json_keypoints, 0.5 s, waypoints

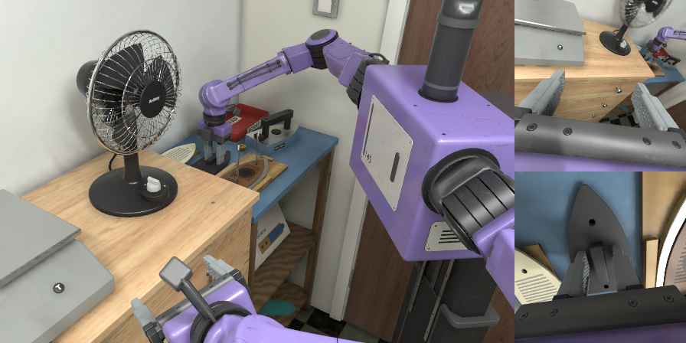R 412 -547 22, 0 0 -100, -78 63 0, 35. L 511 301 320, 35 -87 -36, -87 -44 22, 94. Base. Camera 495 757 775, -14 -84 -52, -99 13 5
{"right": {"points": [412.6, -546.0, 141.9, 433.5, -563.9, 21.9, 391.1, -529.3, 21.9]}, "left": {"points": [469.0, 405.2, 363.2, 461.6, 276.0, 333.1, 560.6, 326.6, 307.6]}, "base": [0.0, 0.0, 0.000]}

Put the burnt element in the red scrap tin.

{"right": {"points": [410.3, -519.4, 216.9, 428.5, -540.1, 97.0, 386.1, -505.5, 97.0]}, "left": {"points": [469.0, 405.0, 363.4, 461.6, 275.9, 333.3, 560.6, 326.5, 307.8]}, "base": [-0.2, 0.0, 0.001]}
